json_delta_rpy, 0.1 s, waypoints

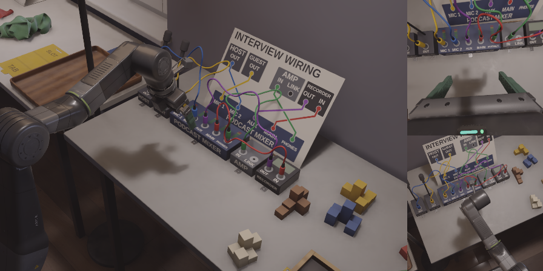R 614 16 170, 37 0 -93, 0 -100 0, 110. Base. Camera -89 -744 974, 56 52 -65, 70 -71 4

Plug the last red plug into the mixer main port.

{"arm": {"position": {"x": -2.7, "y": 0.5, "z": 1.7}, "rotation": {"roll": 0.1, "pitch": 0.9, "yaw": 0.0}}, "base": {"forward": 0.1, "left": -0.2, "turn_left": 0.0}}
